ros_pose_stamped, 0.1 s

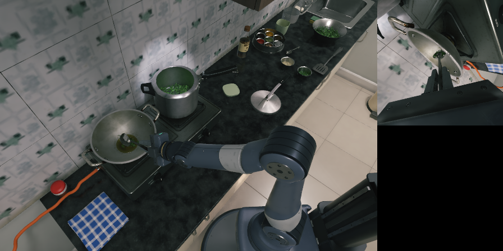R 518 -294 1063, 73 -48 -49, -9 65 -76, 13. Camera 369 193 1873, -2 -58 -82, -100 4 0
pose: {position: {x: 0.5180, y: -0.2944, z: 1.0632}, orientation: {x: -0.204, y: 0.838, z: -0.368, w: 0.348}}
gripper: {position: 0.0128}

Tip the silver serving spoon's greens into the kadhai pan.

pose: {position: {x: 0.5180, y: -0.2943, z: 1.0632}, orientation: {x: -0.204, y: 0.837, z: -0.369, w: 0.349}}
gripper: {position: 0.0050}
